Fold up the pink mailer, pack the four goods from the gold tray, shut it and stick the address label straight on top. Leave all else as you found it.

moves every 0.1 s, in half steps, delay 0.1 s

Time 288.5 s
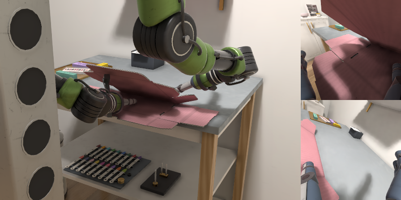C520 R536576533469524592575446539126t500404634i512600630m488600630e511524431 L465595522472529592596508526126t500601628i512399629m488398629e396525474

Rt500486483e513442514 Lt500505495e560446493
R495520496t500484482e513446514 Lt500505496e560450493
Rt500484483e509454511 Lt500504496e558456494
Rt500482483e508462509 Lt500504496e552464494
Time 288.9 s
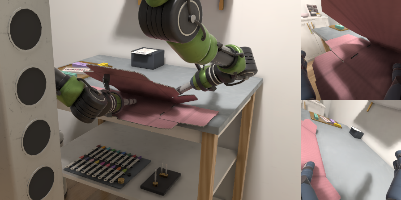C520 R535576533468524592575447540126t500408633i512600630m488600630e513515434 L465595522472528592596509527126t500603627i512399629m488398629e403517473

R493518494t500482481e505472506 Le543472496
Rt500482479e499482502 L499512502
Rt500482480 L497512503t500503497
Rt500485482
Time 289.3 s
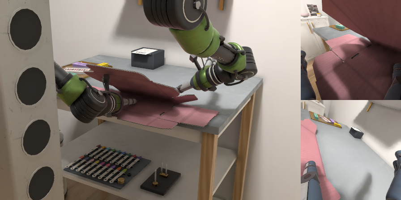C520 R536576533468524592575447540126t500407636i512600630m488600630e515509436 L465595522472529592596508527126t500603626i512399629m488398629e408512473

Rt500485482
Rt500484482
Rt500484483
Rt500484483
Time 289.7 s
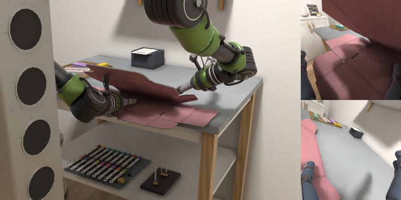C520 R536576533468524592575446540126t500406634i512600630m488600630e516509436 L465595522472529592596508527126t500604626i512399629m488398629e408511473

Rt500483482
Rt500483481
R494502505502498492500t500484481
R493482517502496492500t500484482 Lt500502498
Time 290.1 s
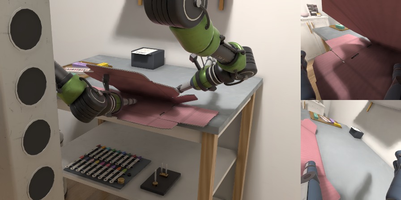C520 R536576533468524592575447540126t500407636i512600630m488600630e516509436 L465595522472529592596508527126t500604626i512399629m488398629e408511473

R495466538499486487500t500484482
R493458554495476482500t500486483
R498462564492472479500t500491488
R503468568493472481500t500491489
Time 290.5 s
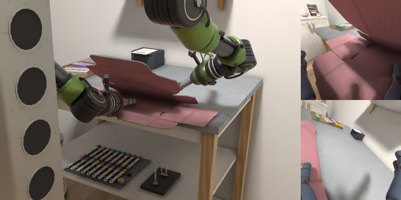C520 R535572537464526590570444544126t500400629i512600630m488600630e516509438 L465595522472529592596508527126t500604626i512399629m488398629e408512473

R510480559496480486500t500498495
R515490548496490491500t500497495
R517498536 Lt500501498
R519502528499504498500t500497497
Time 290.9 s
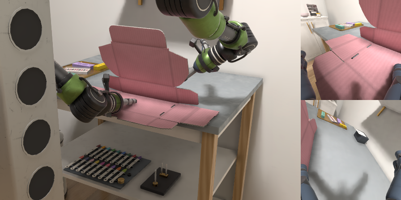C520 R535568547456533584558439554126t500399628i512600630m488600630e522505448 L465595522472529592596508527126t500604626i512399629m488398629e408512473

R529508517502512501500t500495496
R541512503505522504500
R551514490507530504500 Lt500504496
R555514483505534506500 Lt500505495
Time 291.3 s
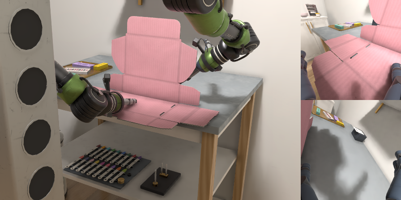C520 R540569550460532586561439551126t500400629i512600630m488600630e524503451 L465595522473529592596508526126t500601628i512399629m488398629e408512473

R555516476502538507500
R555518476502542509500 Lt500506495
R556522481500548508500
R555528483497552512500 Lt500505495
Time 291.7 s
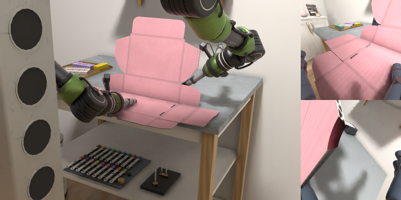C520 R549572547477529593571440537126t500399629i512600630m488600630e523505446 L465595522473529592596508526126t500602627i512399629m488398629e408511473

R557534481492554512500
R560540474487552517500 Lt500502497
R553544468486548519500
R544546463485542523500 Lt500503497
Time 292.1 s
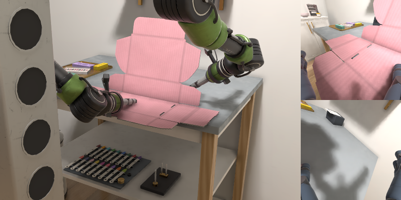C520 R559576544501532595583446517126t500399629i512600630m488600630e520507441 L465595522472529592596508527126t500603626i512399629m488398629e408511473

R530548461486536525500
R519548464486532527500
R510540472489522522500
hold
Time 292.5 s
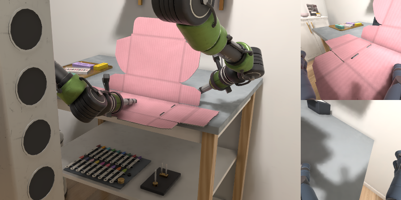C520 R565584538517540590591459501126t500399629i512600630m488600630e519508438 L465595522472529592596508527126t500603626i512399629m488398629e408511473

Rt500497497
Rt500496497
hold
Rt500498498
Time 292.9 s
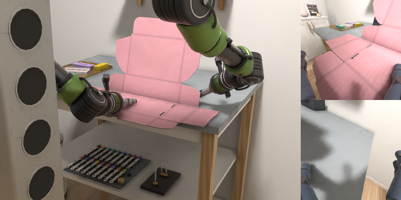C520 R566587536519544588593464498126t500399628i512600630m488600630e520508438 L465595522472529592596508527126t500604626i512399629m488398629e408511473

hold
Lt500502498
R501502502
R503502503
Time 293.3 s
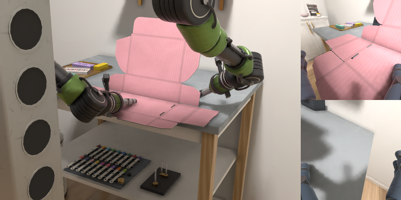C520 R566587536519544588593464498126t500399628i512600630m488600630e520508438 L465595522472529592596508527126t500604626i512399629m488398629e408511473

hold
Rt500498498
hold
Lt500501498
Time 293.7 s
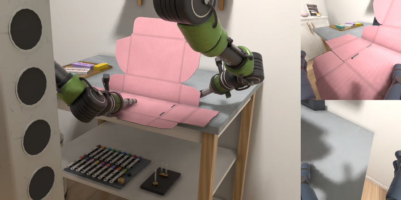C520 R566587536519544588593464498126t500399628i512600630m488600630e520507439 L465595522472529592596508527126t500604626i512399629m488398629e408511473

Rt500498498
hold
hold
R499500496 Lt500504496
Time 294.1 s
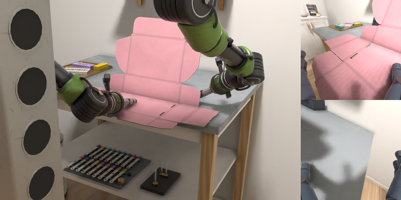C520 R566587536519544588593464498126t500399629i512600630m488600630e520507439 L465595522473529592596508526126t500601628i512399629m488398629e408511473

R501500467 Lt500505495
R502500434
R487496409500502500500 Lt500505495
R465488405t500497498 Lt500506495
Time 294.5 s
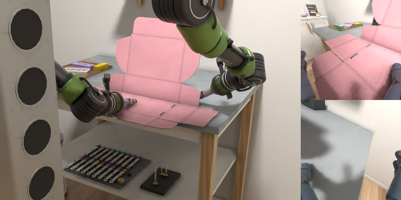C520 R567587532519544588593464498126t500400629i512600630m488600630e519508436 L465595522473529592596508526126t500601628i512399629m488398629e408511473

R436484419t500497497
R415482440t500497497 Lt500505495
R403488470t500498498
R399494498 Lt500502497
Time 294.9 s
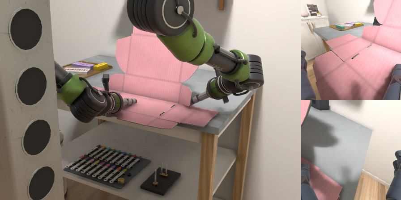C520 R559585519520544588593464497126t500399628i512600630m488600630e505511424 L464595523472529592596508527126t500605625i512399629m488398629e408511473

R407502525t500496496
R421506544t500496497
R440510556
R458512559t500497497 Lt500504496
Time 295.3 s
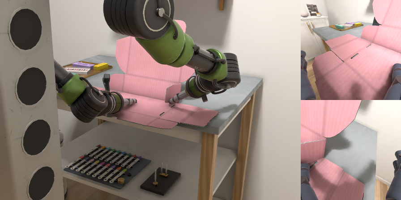C520 R544585520520544588593464497126t500397627i512600630m488600630e497512417 L465595522472529592596509527126t500602627i512399629m488398629e409511473

R474510555
R487510546t500501500
R494508534 Lt500504496
R500506523
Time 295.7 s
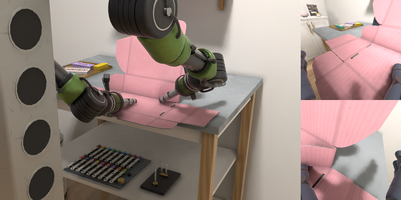C520 R539586528520544588593464497126t500397626i512600630m488600630e500512420 L465595522472529592596508526126t500603627i512399629m488398629e408511473

R500504515
Rt500496497
Rt500496496
Rt500497497
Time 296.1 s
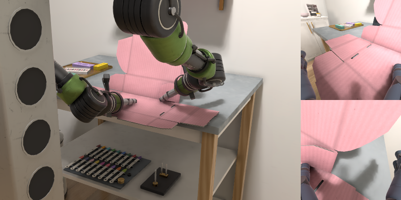C520 R538587531520544588593464497126t500398627i512600630m488600630e501512422 L465595522472529592596508527126t500603626i512399629m488398629e408511473

hold
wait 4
Lt500503497
R501500498
R500498492t500497497
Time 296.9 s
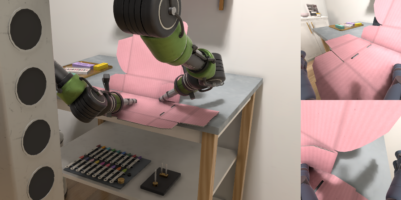C520 R538587531520544588593464497126t500397627i512600630m488600630e501512422 L465595522472529592596508527126t500603626i512399629m488398629e408511473

R506494473
R511490453
R527488437
R543488431 Lt500502498
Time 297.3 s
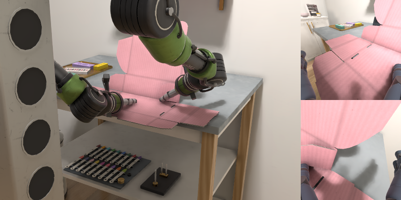C520 R539586528520544588593464497126t500397627i512600630m488600630e500512420 L465595522472529592596508527126t500604626i512399629m488398629e408511473

R563488439t500499499
R577490451
R573484450t500500499 L498502501
R553480438498498499500t500499500 L498490501t500501498
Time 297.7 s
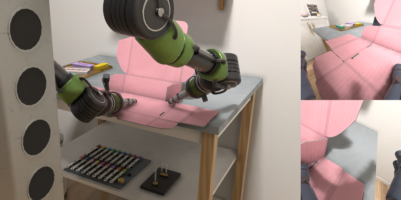C520 R547584518519543588593464497126t500397627i512600630m488600630e498512418 L465595522472529592596509527126t500604626i512399629m488398629e408511473

R502484430485490502500t500499499 L498476501
R445492430472478502500 L497464503497496510500
R406500429460470503500 L495466509484474489500
R388506426452464499500 L497472518471450463500t500504497
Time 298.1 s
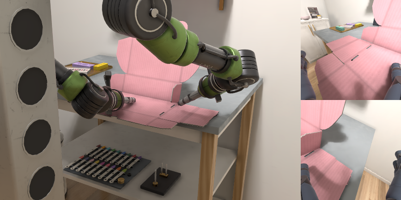C520 R551582508515549586594465503126t500397627i512600630m488600630e495512417 L465592523470529591595513527126t500599629i512399629m488398629e405512473

R389512422450464494500 L497482524463426441500
R392518421449464489500 L501488525460416430500
R396524420451462484500 L505490526465410427500t500501499
R396530420455460476500 L505490526469406427500
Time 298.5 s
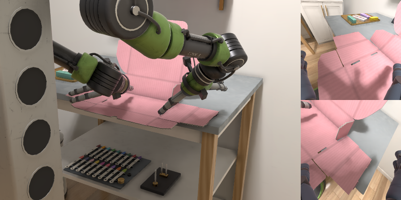C520 R533584496501570572590467530126t500398628i512600630m488600630e487510409 L464589526454553571583498556126t500603627i512399629m488398629e404512473

R398538420461456470500 L504490528477402429500
R398544420469452464500 L506492529483400429500
R398548420478450460500 L509496532490396433500
R398550420486446461500 L513500535494394436500
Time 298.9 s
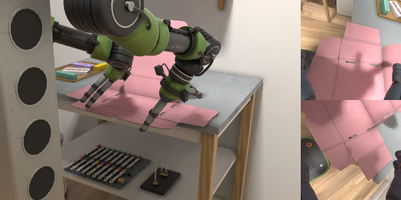C520 R517590483498584554574465557126t500398628i512600630m488600630e484507397 L465589529453581535539483591126t500602627i512399629m488398629e407512474

R396548420495444465500 L518506539497394439500
R394548419500442471500 L520512539500392442500
R394550421504440478500 L521516542505390445500
R396554426503442484500 L523518544509388448500
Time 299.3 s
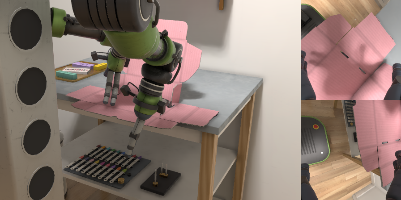C520 R501598471501587549546456577126t500398628i512600630m488600630e491503382 L467590534472595510476483596126t500602627i512399629m488398629e413511478

R404566443499448489500 L518520545512386451500
R415580463495458490500 L516522546515388456500
R435590502496478486500 L508532536511416470500
R457592540499498481500 L502542521507450483500
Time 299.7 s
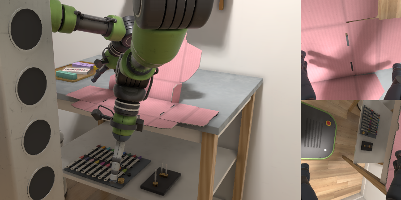C520 R485608461494587548518453587126t500398628i512600630m488600630e511502381 L471593541496600505422494562126t500602627i512399629m488398629e419510484

R482584576506518479500 L500544508
R499570598511530478500 L498542501
R506546581509528484500 L498528499
hold
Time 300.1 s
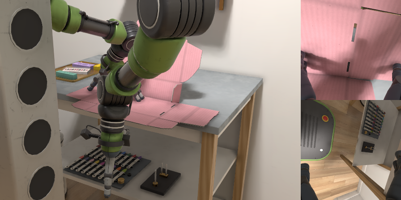C520 R481622470505587550516450585126t500398628i512600630m488600630e511509399 L472599544503600507410499543126t500602627i512397628m488397628e422509487

hold
R503502505501502498500
R501500502 Lm500502501
Li500501501
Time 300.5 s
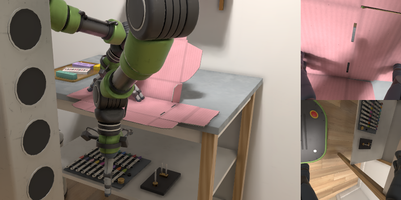C520 R482625476513585551521447582126t500398628i512600630m488600630e507510406 L472599544504600507410500544126t500603627i512397628m488397628e423508487

hold
R497488497
R491464489
R486438483498500501500 Li500502502
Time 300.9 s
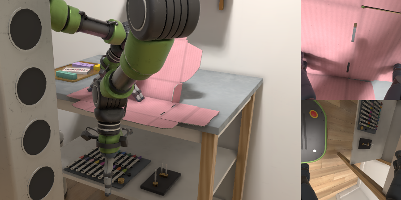C520 R481624475513585551520447582126t500398628i512600630m488600630e508510405 L473599544504600507410500543126t500603627i512396627m488398628e423508487

R487416482493500502500 Li500503502
R492404491489500503500
R503398505484500506500 Li500504503
R512398522479500507500m500504497
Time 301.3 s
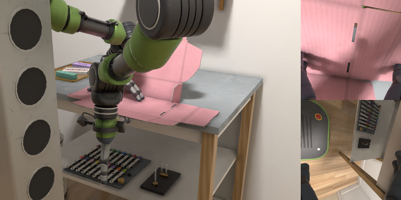C520 R480612473512587548521451585126t500398628i512600630m488598632e512508399 L473599544504600507410500543126t500603626i512397628m488398629e423509487

R524404540477500506500m500507495
R530418555478500504500i500503497m500509493
R537436567480500505500i500504497m500510492 Li500504503
R540458572480500505500i500505496m500512490
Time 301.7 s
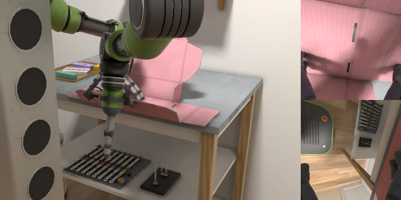C520 R483598477509593536522463590126t500398628i512599631m488595635e508508397 L473599544504600507410500543126t500603626i512397628m488398629e423509487

R539478574482500503500i500504497m500514488
R535494566485500502500i500502499m500515486
R528506554487500502500i500501500m500514487
R521514542489500501500m500512488 Li500505503m500500499
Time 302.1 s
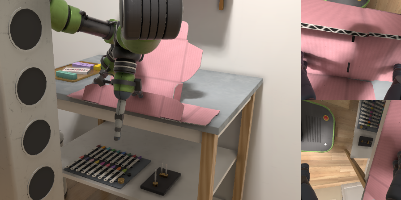C520 R489594487506596527523473593126t500398628i512603628m488600630e502511406 L473599545504600507409500542126t500603626i512397628m488398629e423508487

R513524527
R508530517496500501500i500499500m500506492 Li500505503m500499499
R505534510m500503496 Li500504503
R504532509m500501498 Lt500499501
